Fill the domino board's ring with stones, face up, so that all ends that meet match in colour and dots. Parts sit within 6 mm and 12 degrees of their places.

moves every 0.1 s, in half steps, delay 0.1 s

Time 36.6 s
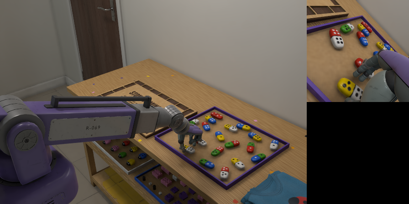C530 R521713533500600500567500574042t515519622i523576623m506576623r492531578l481532570e487654496

hold
hold
R499500497
hold
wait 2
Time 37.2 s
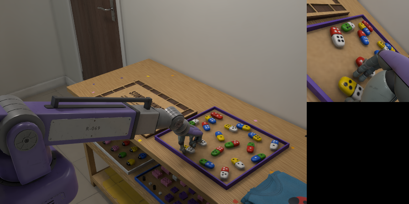C530 R521715533500600500567500574042t515519622i523576623m506576623r492531578l481532570e487655496

Rt500501500i500499500m500497499
R498500499t500505500i500496500m500494499
Rt500508500i500492500m500491500
Rt499511500i500490500m500490500
Rt499504500i500496500m500496500
Rt500498500i500496500
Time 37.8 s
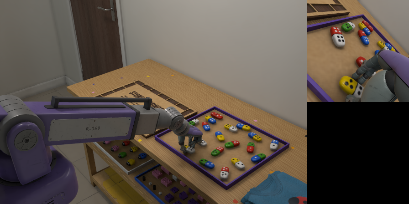C530 R521715533500600500567500574028t515526622i523569623m506568623r492531578l481532570e487655496

Rt500503499i500499500m500498499l501500500
Rt501508498i500497500m500495499r500499497l501500498
Rt501514496i500496499m500493498r500499496l502499496
Ri499495499r500499496
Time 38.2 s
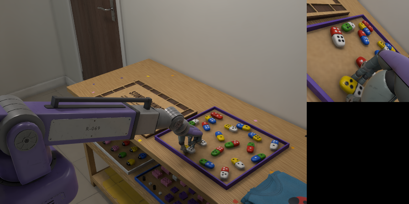C530 R521715533500600500567500574026t515526622i524567623m506567623r492531578l482532570e487655496

Ri499494499m499492498r500499496l502500496
Rr500499496l502500496
Rr500499496l501499496
Rr500499496l501499496
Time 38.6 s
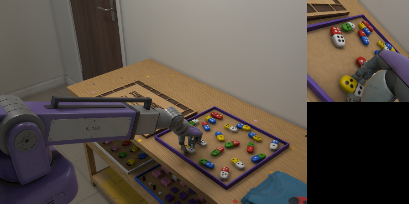C530 R521715533500600500567500574024t515527622i523567623m506566623r492530573l483531564e487655496

Rr500499496l500499496
Rr500499496
Rr500499496l500500498
Rr500500496l501501498
R501500498
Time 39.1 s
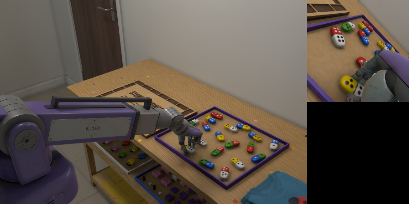C530 R521715533500600500567500574024t515527622i523566623m506566623r492528567l483530559e487655496

hold
R499500497r500500497
hold
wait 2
R501494498
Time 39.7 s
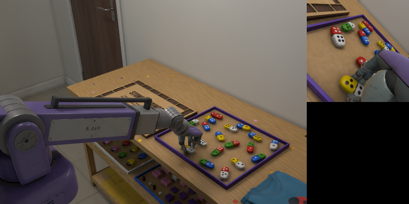C530 R521715533500600500567500574024t515527622i523566623m506566623r492528565l484531557e487655496

R498484499
R495464504
R488446511
R472438524500502500500
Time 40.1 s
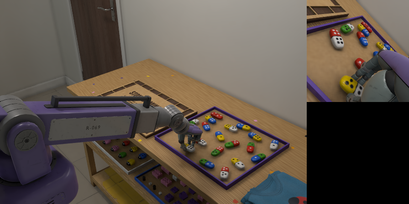C530 R521711534500600500567500574024t515527622i523566623m506566623r492528565l484531557e487652496

R453442541500506500500
R434460559500508500500
R420480572502508501500
R409494581502510501500
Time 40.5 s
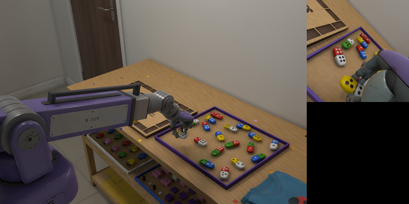C530 R512700542500600500569500572024t515527622i523566623m506566623r492528565l484531557e478643502

R407498585500510500500
R406502586500510500500
R406506586502510501500
R410512580502510501500
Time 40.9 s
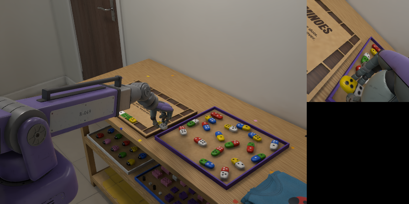C530 R492700560500600499574500567024t515527622i523566623m506566623r492528565l484531557e461643518

R419518571502510501500t500511498m500492497
R436520556502508501500
R453518541
R472512524502502501500t500512496m500493497
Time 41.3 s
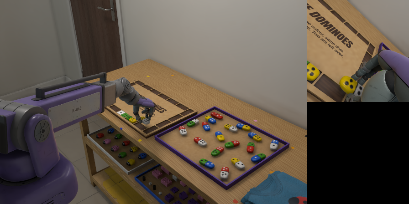C530 R475704575501600500579500561024t515527622i523566623m506565623r492528565l484531557e447646533

R488504511
R496500502
hold
hold
